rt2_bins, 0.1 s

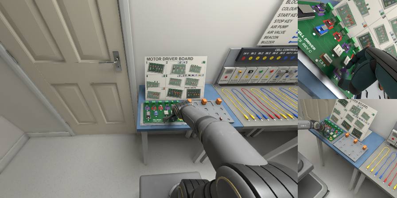R 428 -20 37, 3 -14 -99, 100 -2 4, 5, tips 15 27 90, 15 52 92, 5 37 60. Base. Camera 23 154 550, 74 -5 -67, -6 -100 0

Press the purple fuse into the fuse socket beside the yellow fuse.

0 128 128 130 133 126 128 239 128 128 128 128 128 128 128 128 128 128 128 128
